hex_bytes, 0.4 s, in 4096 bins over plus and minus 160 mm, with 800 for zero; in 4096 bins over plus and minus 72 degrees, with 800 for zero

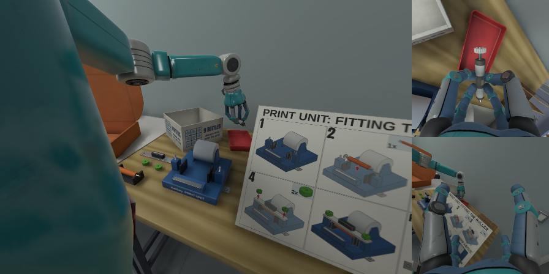R 385 -88 -18, -21 7 97, 92 36 17, 126, tips 0 -73 123, 72 0 123, 0 72 123, -72 0 123. L 137 200 546, 29 95 9, 44 -22 87, 17, tips 0 14 120, 16 0 122, 0 -17 122, -16 0 121. Base. Head 54 27. Camera 334, 0 46 89, 100 0 0

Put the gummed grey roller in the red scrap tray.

800800800800800800000800800800800800800800800800800800800836983A757DD7CE8D8FB5800800800800800800800800800800800800800800800800800
